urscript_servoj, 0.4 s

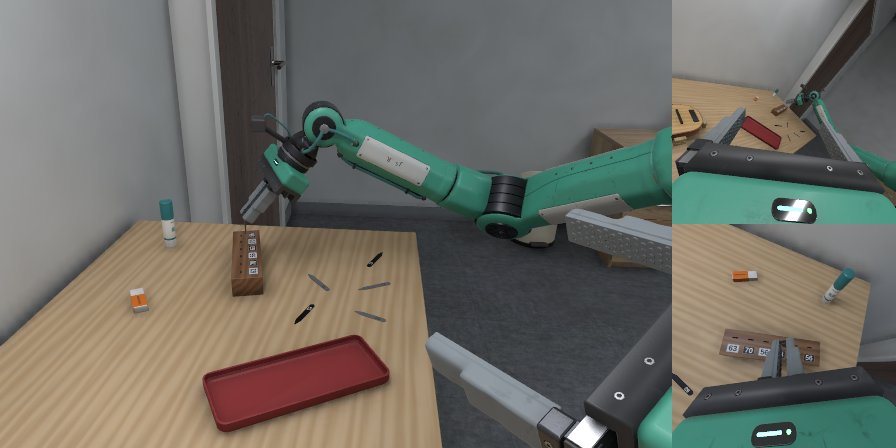R joints 40 48 -8 80 -130 77 -25, 731 -568 106, 64 2 -77, 31 -92 23, 8. L joints 39 37 -20 130 -105 51 21, 533 90 321, 48 -88 -7, -80 -47 38, 110. Torso joints 551. Camera 663 337 471, -9 -91 -40, -100 9 1
servoj([0.6944, 0.8331, -0.1479, 1.3900, -2.2684, 1.3395, -0.4362]) # right
rq_move(236) # right
servoj([0.6758, 0.6539, -0.3424, 2.2720, -1.8361, 0.8849, 0.3668]) # left
rq_move(0) # left
set_torso([0.551])

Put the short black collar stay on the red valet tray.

servoj([0.6724, 0.8821, -0.3116, 1.6297, -2.2874, 1.3662, -0.7969]) # right
rq_move(238) # right
servoj([0.6769, 0.6536, -0.3425, 2.2715, -1.8363, 0.8857, 0.3677]) # left
